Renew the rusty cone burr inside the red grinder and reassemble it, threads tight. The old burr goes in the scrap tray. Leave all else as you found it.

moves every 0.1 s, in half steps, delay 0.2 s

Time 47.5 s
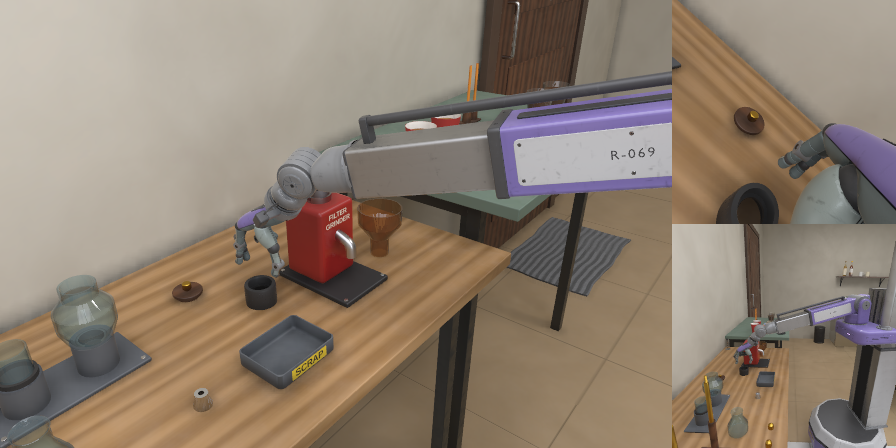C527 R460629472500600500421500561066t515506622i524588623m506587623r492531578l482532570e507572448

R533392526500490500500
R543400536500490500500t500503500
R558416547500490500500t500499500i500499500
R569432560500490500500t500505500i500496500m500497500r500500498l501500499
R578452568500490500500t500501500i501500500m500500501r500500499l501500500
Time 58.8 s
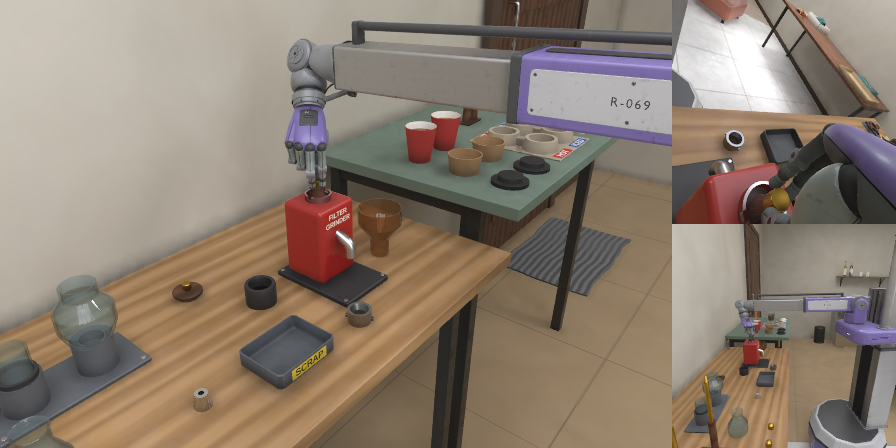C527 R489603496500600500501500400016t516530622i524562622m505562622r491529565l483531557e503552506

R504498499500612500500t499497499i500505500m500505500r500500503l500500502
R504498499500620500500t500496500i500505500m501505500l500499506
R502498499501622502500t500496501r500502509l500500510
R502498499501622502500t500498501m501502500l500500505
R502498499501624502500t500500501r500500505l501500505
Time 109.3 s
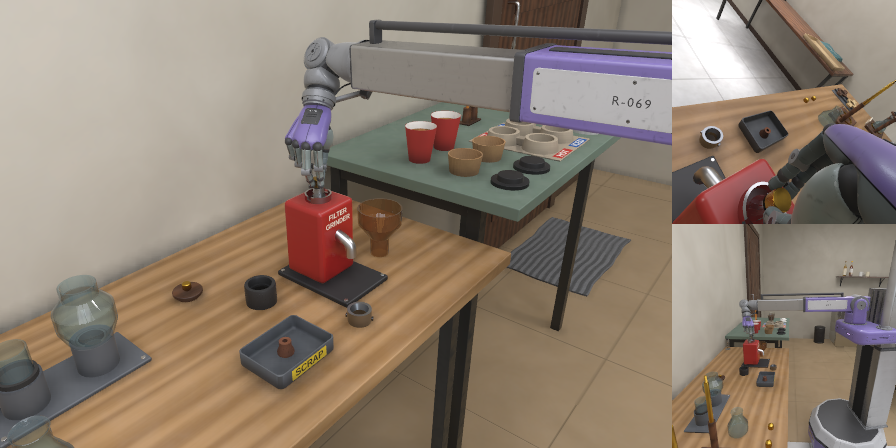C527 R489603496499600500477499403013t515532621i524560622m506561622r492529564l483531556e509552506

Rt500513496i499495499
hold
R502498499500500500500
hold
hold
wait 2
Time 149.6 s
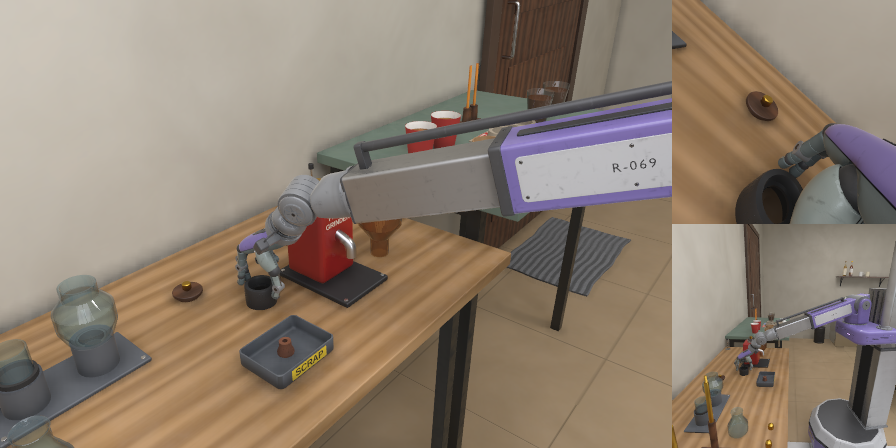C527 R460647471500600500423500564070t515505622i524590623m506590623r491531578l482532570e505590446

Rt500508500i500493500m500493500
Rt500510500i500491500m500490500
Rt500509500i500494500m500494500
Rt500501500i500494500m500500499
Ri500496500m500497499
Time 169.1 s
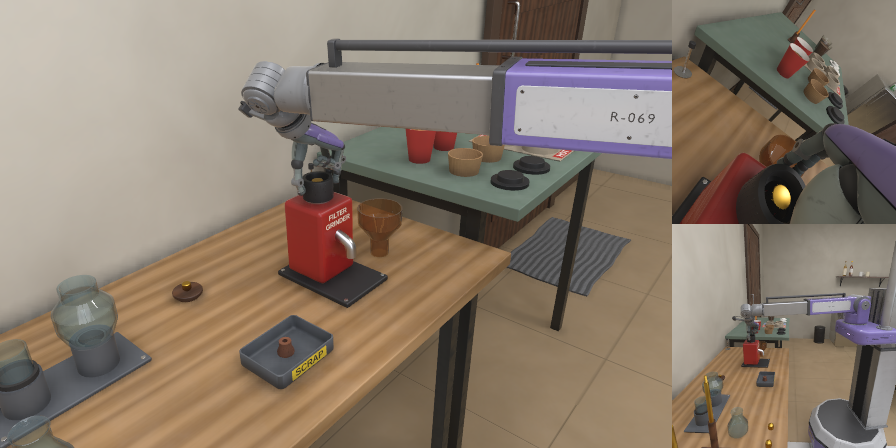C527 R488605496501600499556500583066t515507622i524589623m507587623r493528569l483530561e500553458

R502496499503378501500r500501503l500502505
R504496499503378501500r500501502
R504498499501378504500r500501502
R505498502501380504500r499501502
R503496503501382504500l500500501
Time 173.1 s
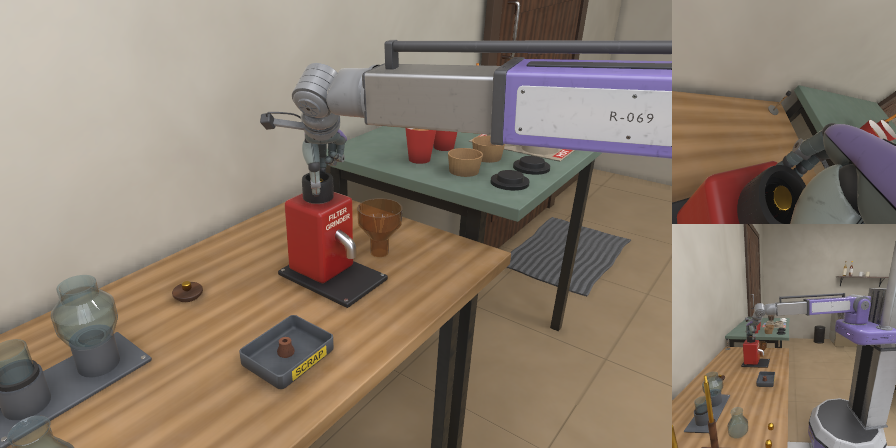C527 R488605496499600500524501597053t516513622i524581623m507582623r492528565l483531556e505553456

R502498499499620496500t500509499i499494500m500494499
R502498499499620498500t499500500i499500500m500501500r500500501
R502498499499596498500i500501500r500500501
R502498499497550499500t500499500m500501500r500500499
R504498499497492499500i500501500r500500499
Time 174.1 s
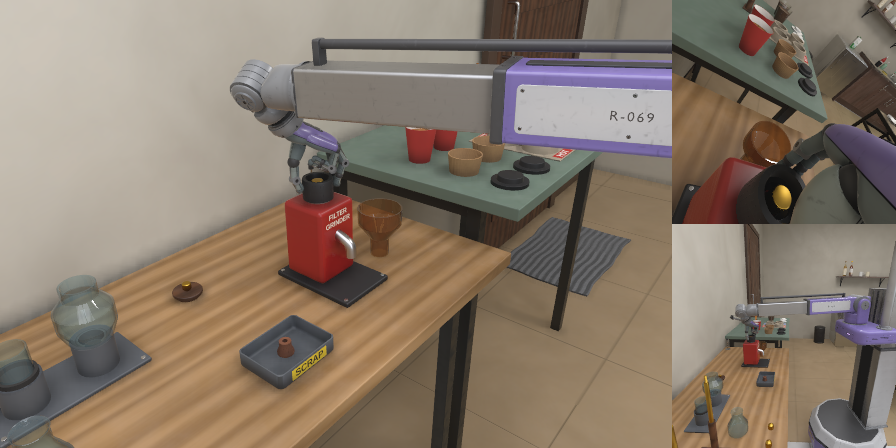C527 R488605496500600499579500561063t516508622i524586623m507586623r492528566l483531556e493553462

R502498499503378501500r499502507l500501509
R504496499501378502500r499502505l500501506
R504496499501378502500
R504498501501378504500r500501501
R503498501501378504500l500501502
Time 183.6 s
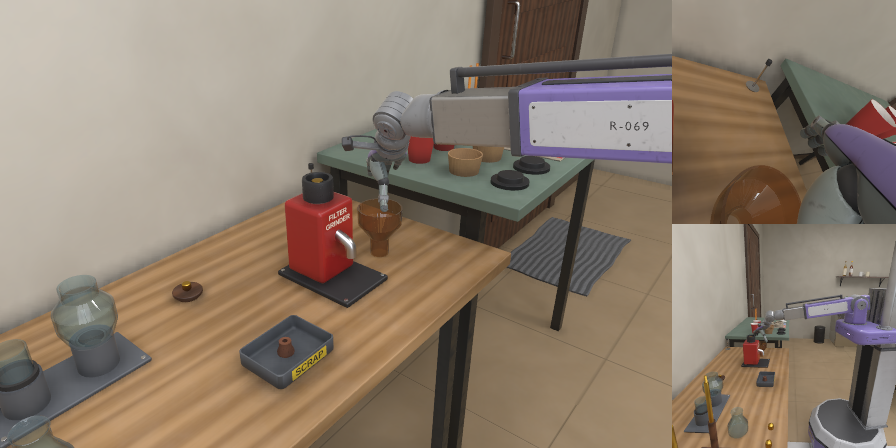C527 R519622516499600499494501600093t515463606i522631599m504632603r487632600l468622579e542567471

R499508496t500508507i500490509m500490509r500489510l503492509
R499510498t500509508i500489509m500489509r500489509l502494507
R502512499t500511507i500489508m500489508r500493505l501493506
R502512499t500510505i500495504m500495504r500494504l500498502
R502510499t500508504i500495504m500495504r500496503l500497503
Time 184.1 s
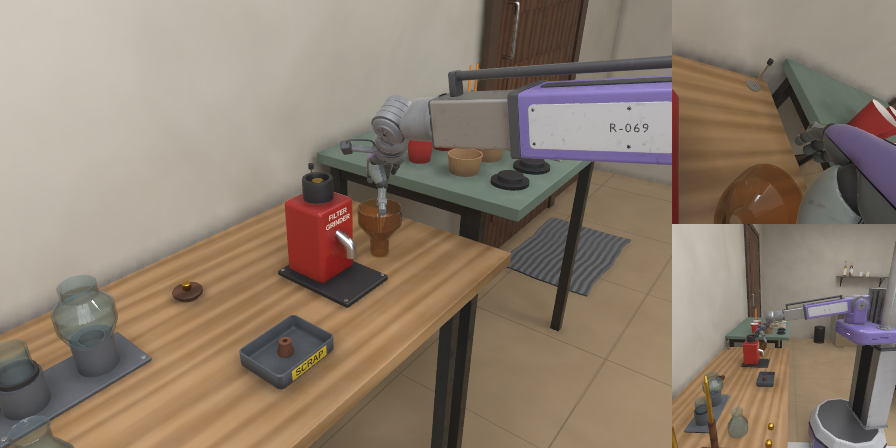C527 R518623515500600500494500600093t515472613i522618610m504620614r487618612l472613589e542569471

R502510499t501503503i500499500m500499500r500497502
R502510499t500492496i500498501m500499500l500500501
R502510499t500495497i500498501m500498501l500499501
R500510500t500501499m500498501
R500510500
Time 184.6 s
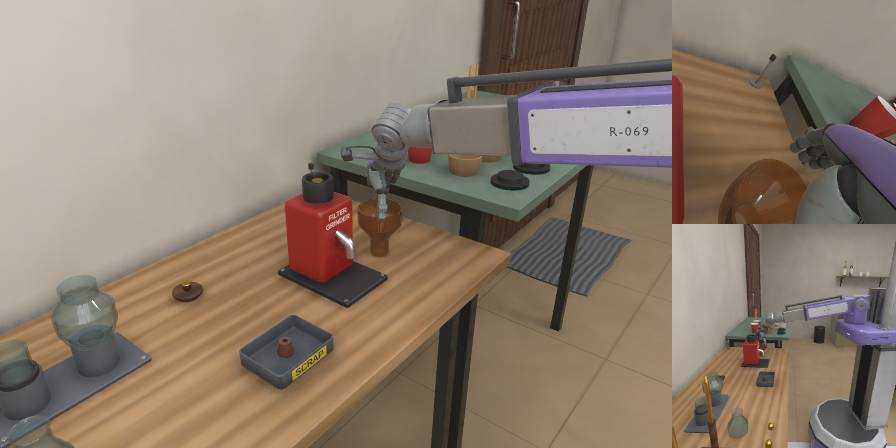C527 R519627515500600500494500600093t515477617i521613614m504614617r488613615l472610593e542571471

R502510499t500505501
R502512499t500505502i500497501m500498501
R502512499t500499500i499500500m500501500
R503510501t500499500i500501500
R503508501t500501501i500499501m500499501r500496502l500493505
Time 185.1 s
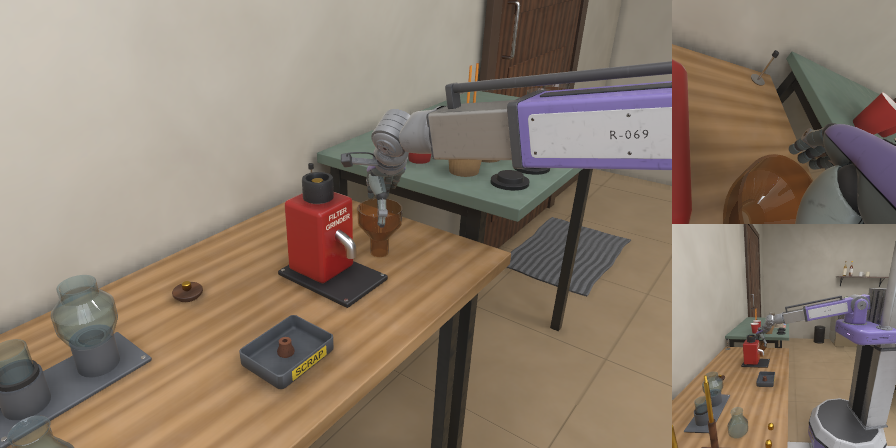C527 R518630515500600500494500600093t515483618i521610615m504612619r488613615l472609594e542574471

Rt500506503i500495503m500494503r500493504l500491506
R500500500500498500500t500509504i500492504m500491504r500490504
Rt500511503i500491504m500490503r500490502l500496502
Ri500491503m500491501r500496501
Rt500506500i500497501m500497500r500496500
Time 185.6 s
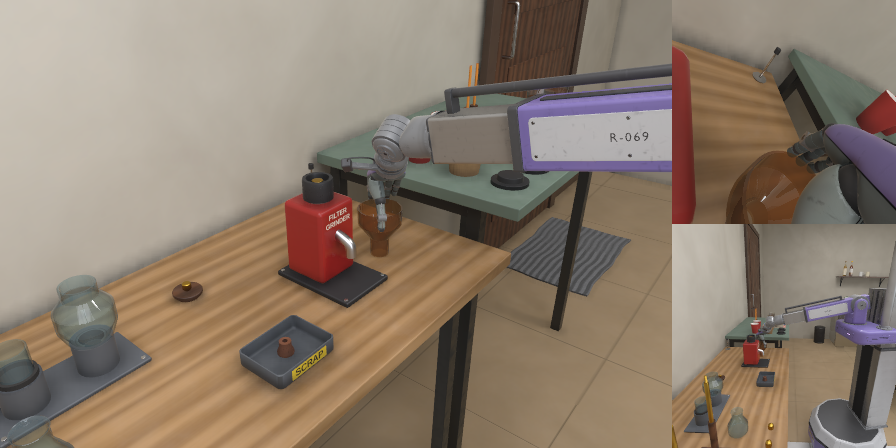C527 R518631515500600500494500600093t515489621i521604618m504605622r488604619l472600599e542575471

Rt500494498i500503499m500497500r500497500l500501500
Rt500501501i500501500l500498501
Rt500509502i500495501m500496501
Rt501519503i500491503m500495501
Ri500492502m500495500r500498500l500498501
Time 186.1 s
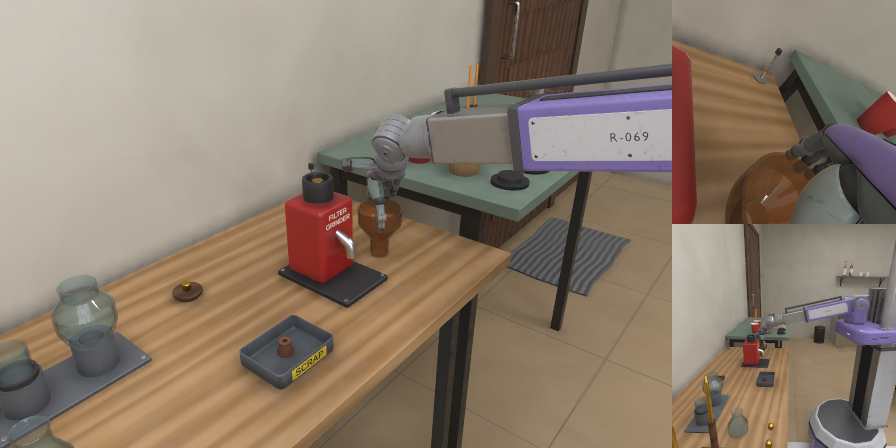C527 R518631515500600500493500600093t515491622i521603619m504598623r488598620l472598600e542575471

Rt500517502i499490503m500492500r500496500l500497502
hold
hold
R502500499t501518502
hold
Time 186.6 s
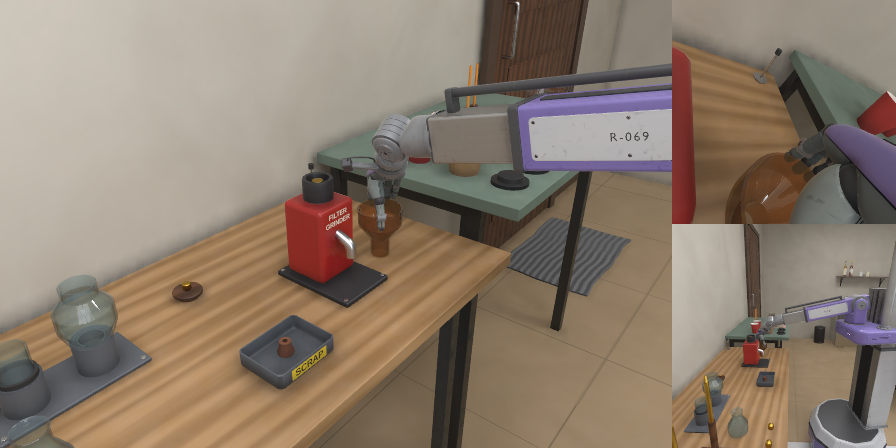C527 R519631515500600500493500600090t515493622i521600620m504596623r488594620l472594602e542575471

R501502497
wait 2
R500482500
R500458500500498500500
R500424500500490500500
R502400499500484500500
R502384499500478500500
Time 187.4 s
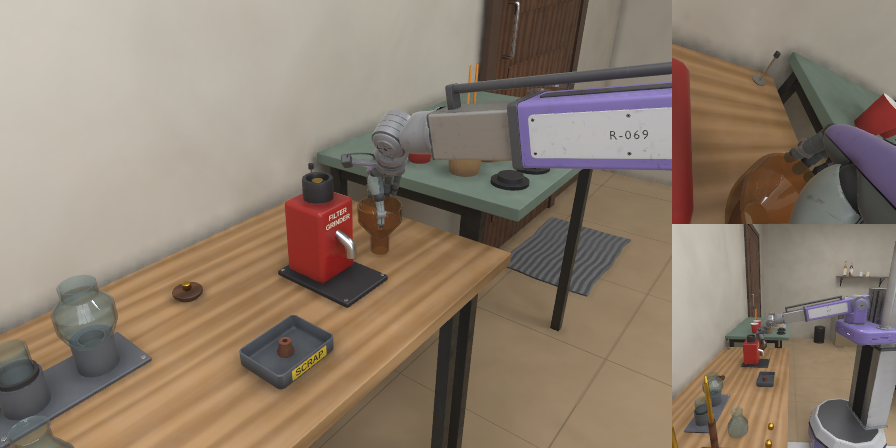C527 R518626515500600500492500600090t515493622i521600620m504596623r488594620l472594602e543569471

R499380498500474500500
R491380493500474500500
R483382487500474500500
R469386479500474500500t499519502i500492502m501494500
R456394471498472501500
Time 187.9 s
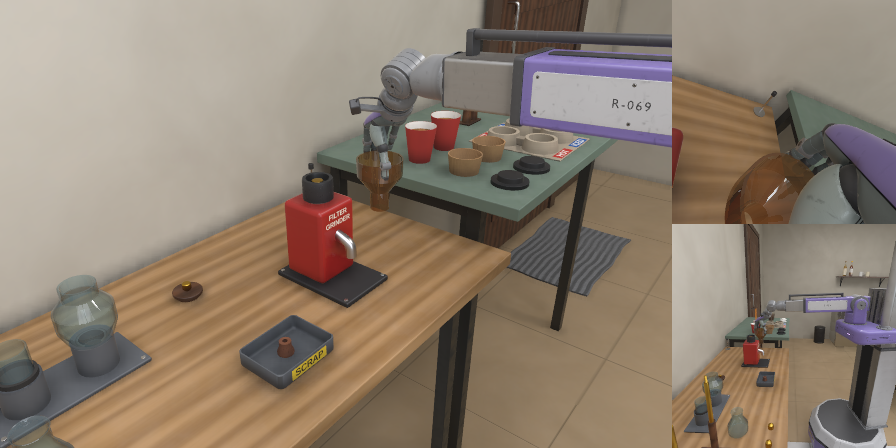C527 R517597514500600500473500596090t515493622i521600620m504596623r488594620l472594602e546544470

R439410461498472501500
R425428451500474500500
R414448444500474500500
R410468441501474502500t502518502
R424488449499480503500
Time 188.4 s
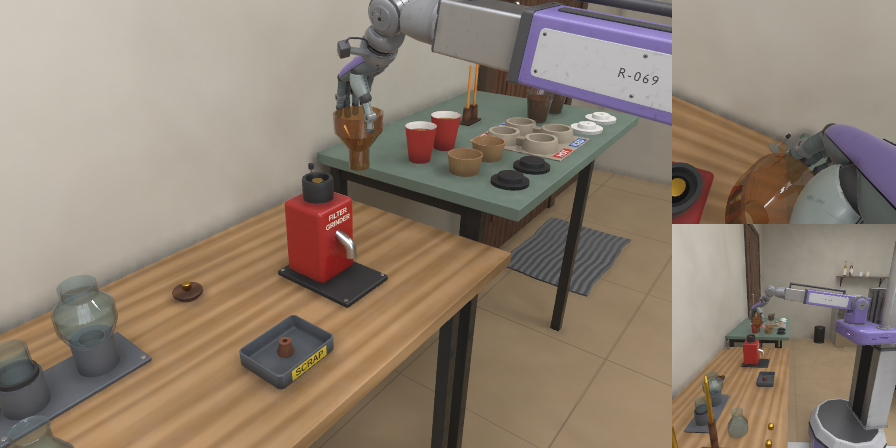C527 R502575505501600500451500587090t514493622i522600620m504596623r488594620l472594602e536527466

R443506461499486503500
R469522479498492501500
R488528490
R499520498
hold
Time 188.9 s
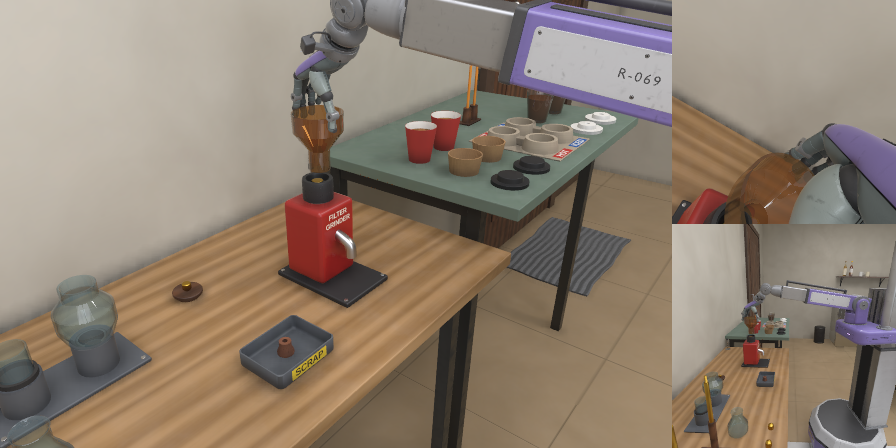C527 R487575495501600500439501579090t515493622i522600620m504596623r488594620l472594602e527529461

hold
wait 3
R503496501
hold
hold
hold
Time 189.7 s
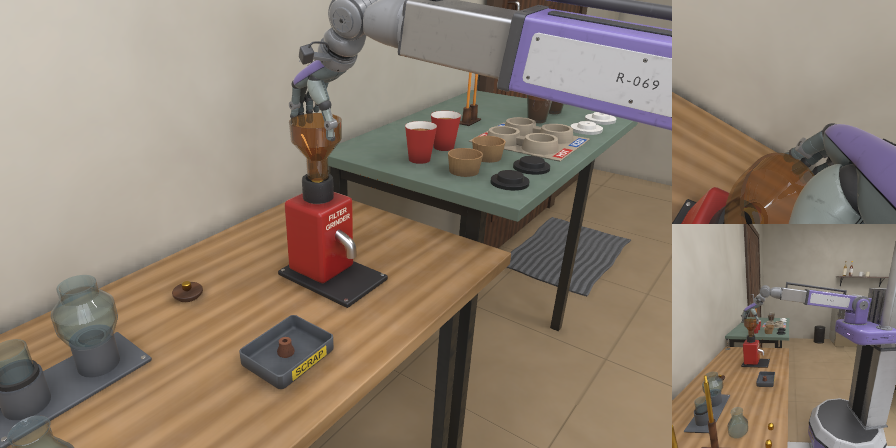C527 R487577495500600499439501579090t515493622i522600620m504596623r488594620l472594602e527530461

hold
R501500502
R499502503
R499504503
R502506499
R502508499503500501500
R502508499
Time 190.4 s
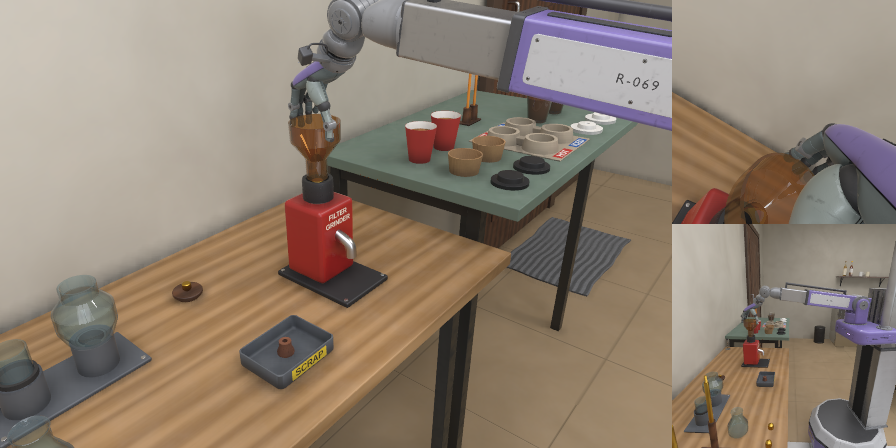C527 R487578496500600499439501579090t515493622i522600620m504596623r488594620l472594602e527531462

R502508499
R503508501
R503508501
R503508501
R504508499
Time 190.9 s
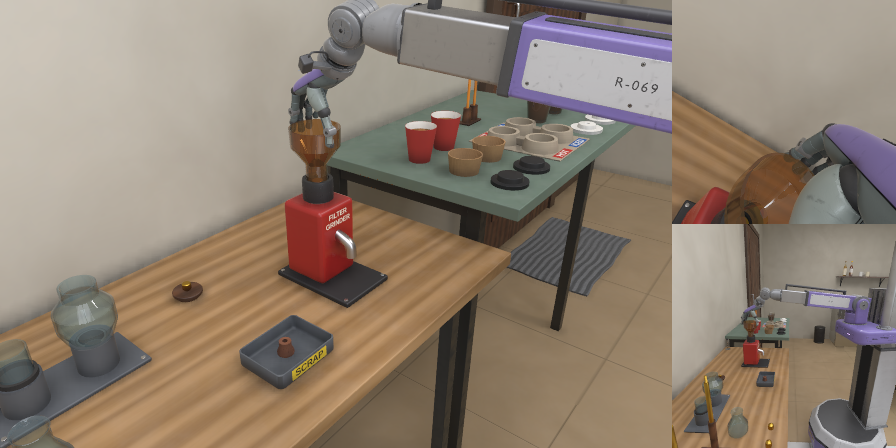C527 R487581496500600500439500579090t515493622i522600620m504596623r488594620l472594602e527533461

R504506499
R502498499
hold
hold
hold
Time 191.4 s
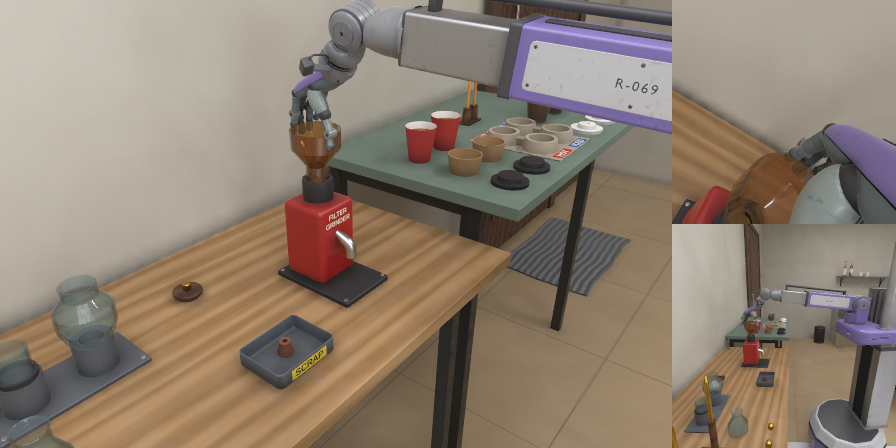C527 R487581496500600500439500579090t515493622i522600620m504596623r488594620l472594602e527533461

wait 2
R502498499500498500500t501512502i499495501m500496500
Rt500503500i500499500m500499500
Rt500499500i500501500m500501500
Rr500501500l500501500
Ri500501500m500501500r500502500l500501499
Rt500499500m500502500r500502500l500502499
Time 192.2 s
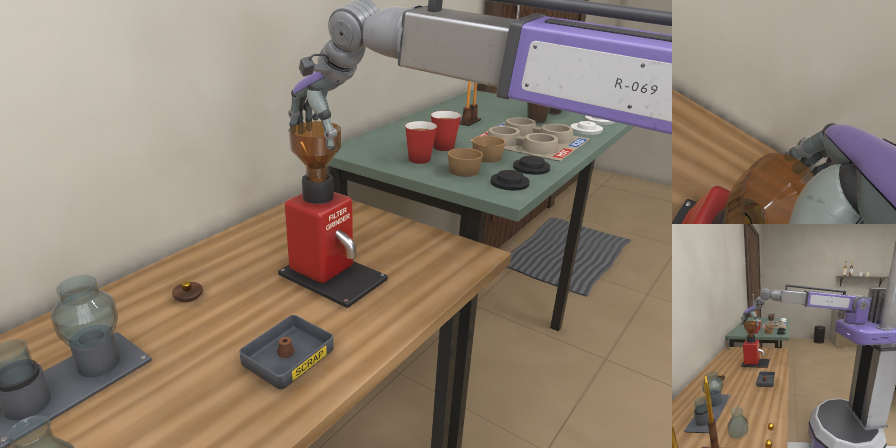C527 R487581496500600500439500579093t515491622i522602620m504598623r488595620l472594602e527533461

Rt500497499i500503499m500504500r500504500l500503498
Rt500493496i500507496m500510499r500510499l500507496
Rt498491495i500509495m500513496r500515496l501509494
R502494499t497494497i500506496r500512496l501507495
R503480501t501498499r500507497l500507495
R502462499t502501500
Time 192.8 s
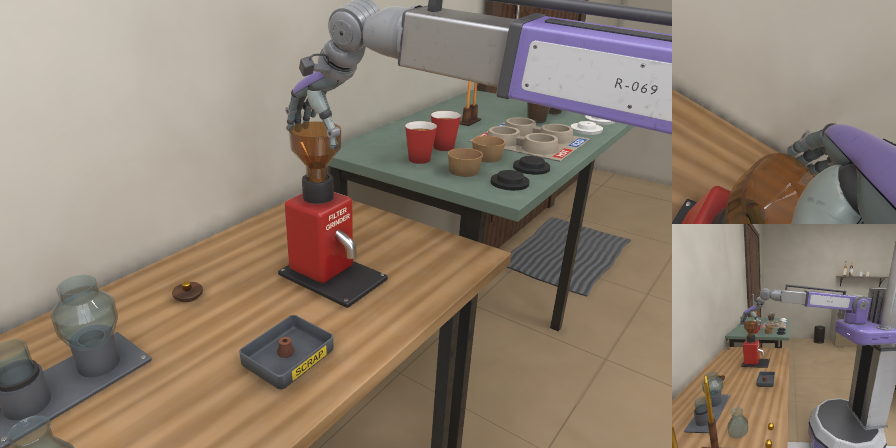C527 R487581496500600500439500579093t513482618i522611615m504611620r488610617l472604596e527533461

R504440499
R506424494
R520418478
R536424457
R553446436
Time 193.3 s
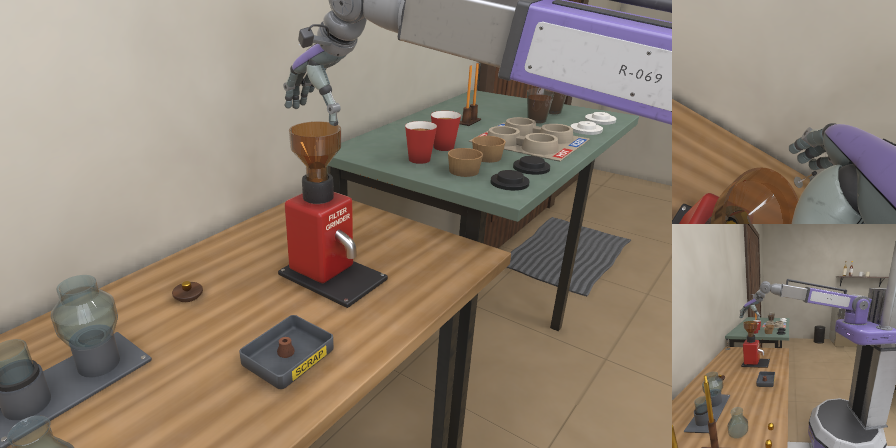C527 R488567494500600500439500579093t515483618i522611614m504612619r488613615l472608593e528521460

R560470425
R553486434
R539492454
R520496478497500499500
R508498493
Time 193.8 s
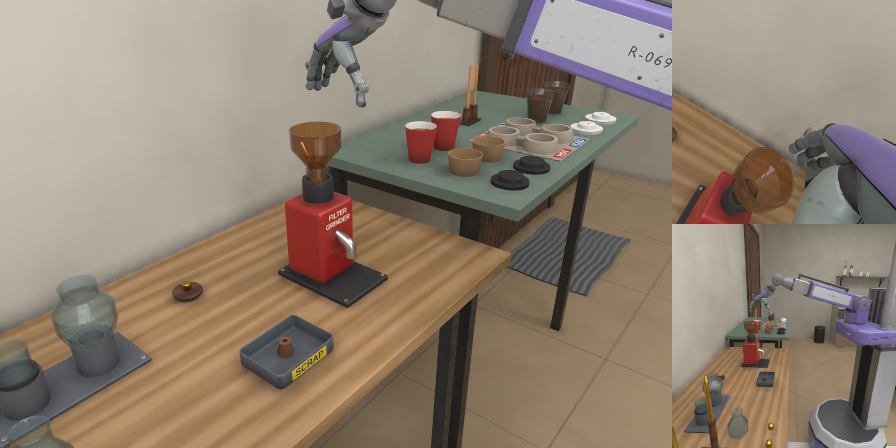C527 R500559479500600501439499579093t515483618i522611614m504613619r488613615l472608593e540515446

hold
hold
hold
hold
hold
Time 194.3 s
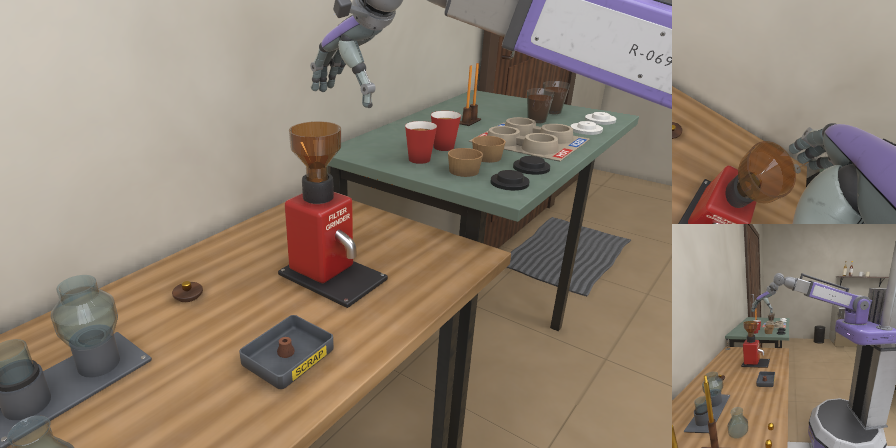C527 R500559478500600500439500579093t515483618i522611614m504613619r488613615l472608593e541515445

hold
hold
hold
hold
hold
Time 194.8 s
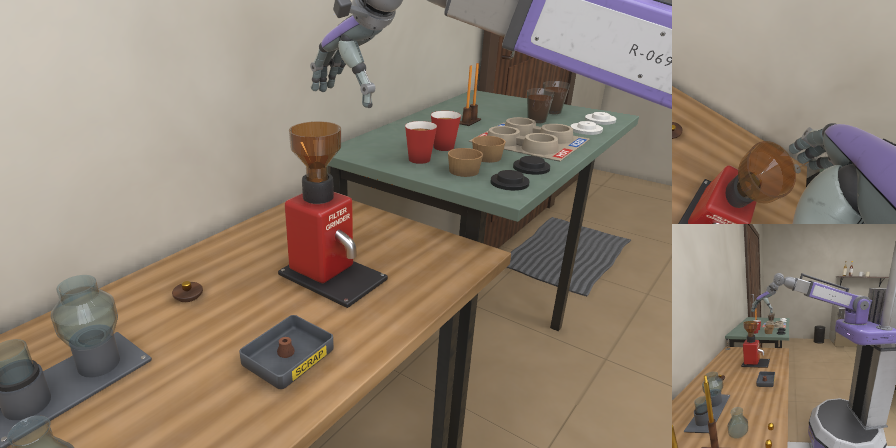C527 R500559478500600500439500579093t515483618i522611614m504613619r488613615l472608593e541515445

done
